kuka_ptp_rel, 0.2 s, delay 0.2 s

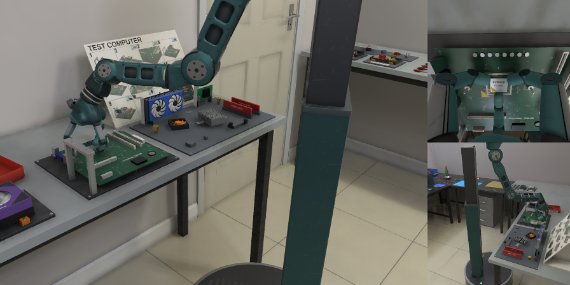R joints -1 16 73 23 -55 143, 530 47 18, 0 0 -100, -86 -52 0, 34, tips 0 -25 136, 22 13 136, -22 13 136. Torso joints 777. Base. Camera -83 1042 579, 21 -88 -43, -97 -25 2

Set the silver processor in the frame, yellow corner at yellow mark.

PTP_REL {A1 0.02, A2 -0.06, A3 0.11, A4 0.02, A5 -0.03, A6 -0.01}
GRIP(36.9)
SET_thumb({thumb_x 0.0, thumb_y -9.1, thumb_z 4.1})
SET_index({index_x 9.1, index_y 10.1, index_z 5.8})
SET_middle({middle_x -8.1, middle_y 9.0, middle_z 4.9})
